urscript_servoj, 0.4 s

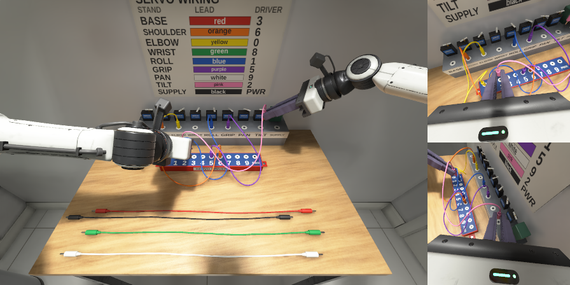R joints 95 48 -105 75 131 -46 -53, 635 -180 944, 34 63 -70, 89 -46 2, 11. L joints 92 38 -107 122 36 -69 89, 532 99 904, 70 -12 -70, -17 -98 0, 11. Torso joints 334. Base. Head 0 46. Camera 151 0 1304, 70 0 -72, 0 -100 0
servoj([1.6638, 0.8299, -1.8293, 1.3118, 2.2820, -0.8058, -0.9212]) # right
rq_move(234) # right
servoj([1.6063, 0.6698, -1.8626, 2.1355, 0.6281, -1.2106, 1.5586]) # left
rq_move(234) # left
set_torso([0.334])
set_base([0.000, 0.000, 0.0000])
set_head([0.0007, 0.7976])

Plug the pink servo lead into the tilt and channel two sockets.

servoj([1.6015, 0.7951, -1.8239, 1.2465, 2.3074, -0.7917, -0.9764]) # right
rq_move(255) # right
servoj([1.5266, 0.6531, -1.9057, 2.0889, 0.5168, -1.1725, 1.5989]) # left
rq_move(255) # left
set_torso([0.338])
set_base([0.000, 0.000, -0.0001])
